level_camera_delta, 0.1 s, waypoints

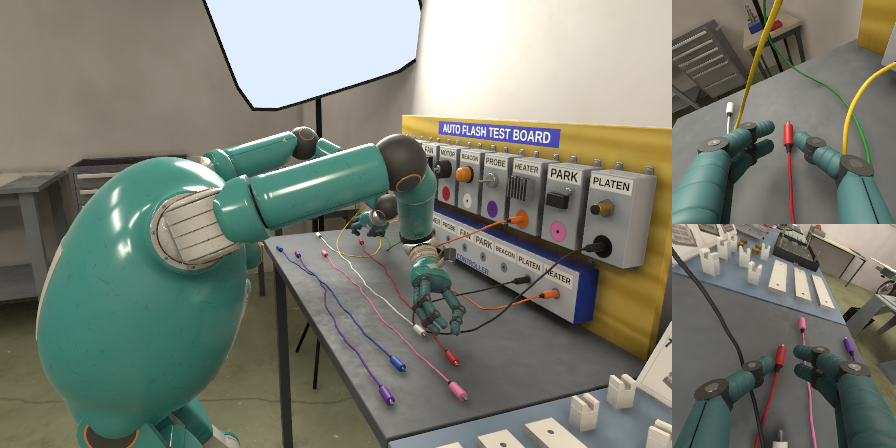R 200 409 800, 12 53 -84, -87 -36 -35, 20, tips 0 -19 146, 12 18 146, -12 18 147. L 86 413 1469, -23 53 82, 93 35 3, 20, tips 0 19 145, 12 -18 147, -12 -18 147. Base. Camera 462, 0 25 97, 100 2 0

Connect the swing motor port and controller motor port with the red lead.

R501503499500499500499t500500500i500500500m500501500 L500499496500500500500t500499499i500501499m500499500 B500500500
